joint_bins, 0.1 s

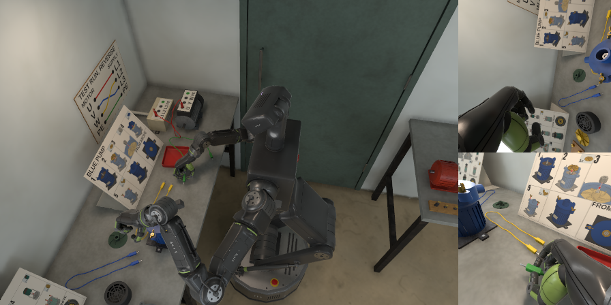R joints 18 23 -32 115 36 -71 40, 429 -30 833, -14 47 -87, 97 23 -3, 1, tips 18 36 105, 18 59 107, 7 45 62, -10 42 56, -22 42 51. L joints 61 69 -14 117 65 -101 -14, 442 418 1171, 28 50 -82, -87 49 0, 8, tips 17 -30 106, 18 -64 108, 6 -43 75, -10 -40 66, -21 -39 60. Torso joints 406. Base. Camera -5 792 2220, 15 -59 -80, -98 -21 -3

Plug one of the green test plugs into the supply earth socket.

128 128 128 128 128 128 128 0 128 129 128 129 128 128 128 128 129 128 128 128 128 128 128 128 128 128 128 128 128 128 21 128 128 128 128 128 128 128 128 128 128 128 128 128 128 128 128 128 128 128
